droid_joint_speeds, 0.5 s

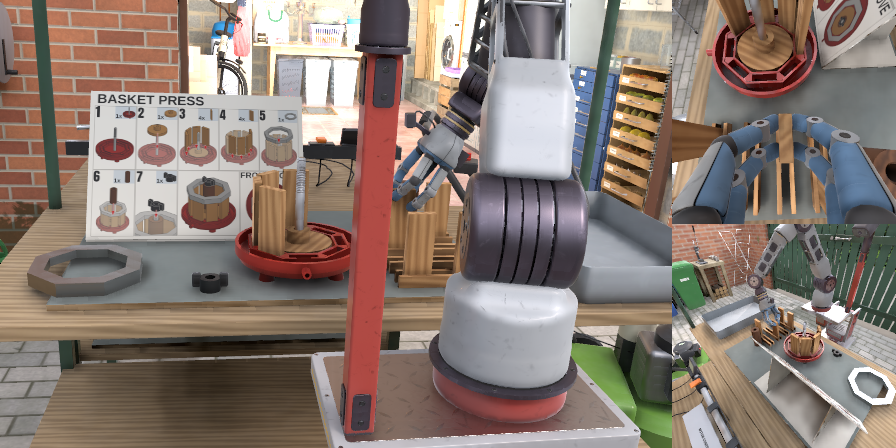R joints 15 26 112 38 58 -40, 774 2 130, 1 54 -84, 100 -1 0, 7, tips 18 -10 146, 18 14 146, -18 13 146, -18 -10 146. Torso joints 404. Base. Camera -410 334 472, 94 -16 -31, -16 -99 5

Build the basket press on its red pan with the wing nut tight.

[-0.12, -0.33, 0.18, 0.26, -0.15, 0.46, 1.00, 0.000, 0.003, -0.002, 0.000, -0.006, -0.007, 0.000, -0.005, -0.006, 0.000, 0.004, -0.005, 0.000, 0.000, 0.000, 0.000]
